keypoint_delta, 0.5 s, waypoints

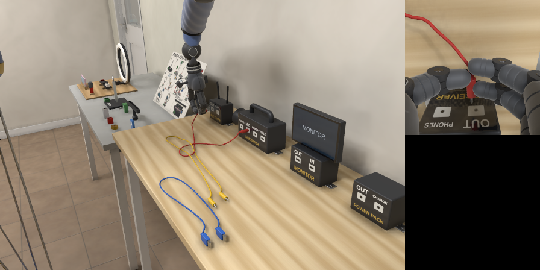R -37 510 1424, 7 100 2, -32 0 95, 0, tips 0 -13 159, 15 4 160, -15 12 161. Base. Camera 558, -2 40 92, 100 5 0

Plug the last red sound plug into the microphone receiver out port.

R500501501502500500502500500t500512493i500490494m500488494 B500500500
